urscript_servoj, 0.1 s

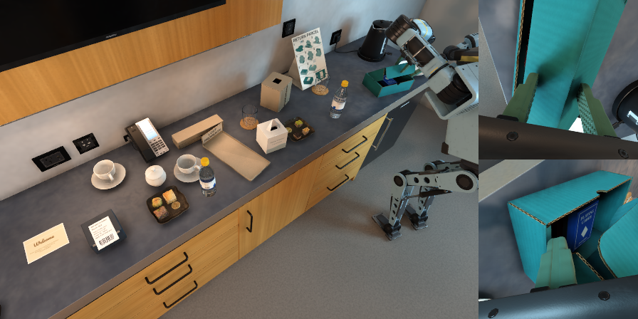R joints 120 43 -122 108 101 -13 41, 511 -82 88, 24 71 -66, -25 70 67, 0. L joints 137 14 -117 101 87 -63 -2, 522 30 157, 29 -1 -96, 96 1 29, 47. Torso joints 399. Base. Camera -560 1368 1082, 61 -21 -76, -33 -94 0
servoj([2.0986, 0.7531, -2.1255, 1.8782, 1.7577, -0.2315, 0.7201]) # right
rq_move(255) # right
servoj([2.3834, 0.2359, -2.0449, 1.7551, 1.5226, -1.1003, -0.0362]) # left
rq_move(146) # left
set_torso([0.399])
set_base([0.000, 0.000, 0.0000])

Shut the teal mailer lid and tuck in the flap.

servoj([2.0950, 0.7495, -2.1266, 1.8722, 1.7607, -0.2380, 0.7171]) # right
servoj([2.4046, 0.2156, -2.1062, 1.8290, 1.3183, -1.0579, 0.1365]) # left
rq_move(170) # left
set_torso([0.398])
set_base([0.000, 0.000, -0.0001])
